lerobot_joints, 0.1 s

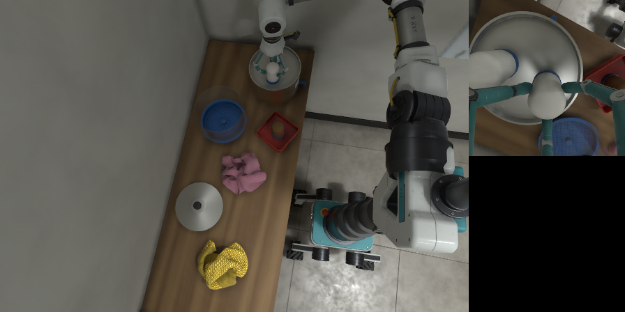R joints 19 90 -25 100 -91 83 107, 398 -503 195, 0 0 -100, 13 99 0, 44, tips 0 -29 199, 24 15 199, -24 15 199. Torso joints 443. Base. Camera 325 131 1276, 15 -25 -96, -98 -13 -12
{"j1.pos": 19.3, "j2.pos": 90.3, "j3.pos": -25.4, "j4.pos": 99.6, "j5.pos": -91.4, "j6.pos": 83.4, "j7.pos": 107.4, "grip.pos": 25, "thumb_x.pos": 0.0, "thumb_y.pos": -28.6, "thumb_z.pos": 198.7, "index_x.pos": 24.5, "index_y.pos": 15.3, "index_z.pos": 199.5, "middle_x.pos": -24.4, "middle_y.pos": 14.6, "middle_z.pos": 199.1, "t1.pos": 443.4, "forward.pos": 0.0, "left.pos": 0.0, "turn_left.pos": 0.0}

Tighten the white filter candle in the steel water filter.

{"j1.pos": 19.3, "j2.pos": 90.1, "j3.pos": -25.2, "j4.pos": 99.5, "j5.pos": -91.5, "j6.pos": 83.9, "j7.pos": 146.9, "grip.pos": 17, "thumb_x.pos": 0.0, "thumb_y.pos": -8.2, "thumb_z.pos": 193.0, "index_x.pos": -3.1, "index_y.pos": 0.3, "index_z.pos": 189.5, "middle_x.pos": 2.2, "middle_y.pos": -1.3, "middle_z.pos": 190.0, "t1.pos": 443.4, "forward.pos": 0.0, "left.pos": 0.1, "turn_left.pos": 0.0}
